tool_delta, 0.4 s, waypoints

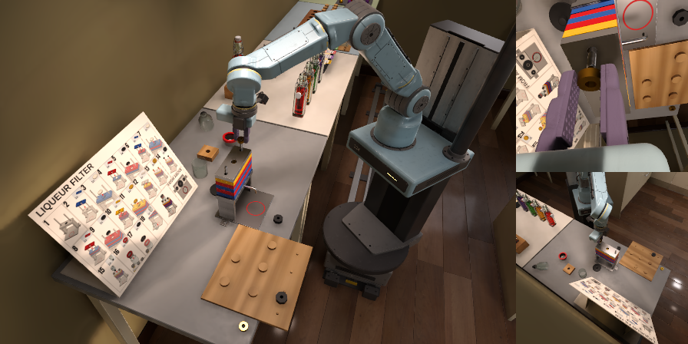R -31 609 779, -1 100 0, 93 1 -36, 20. Base. Camera 1689, 1 69 72, 100 -1 0

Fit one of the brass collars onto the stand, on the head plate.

R502500505501489499496 B500500500
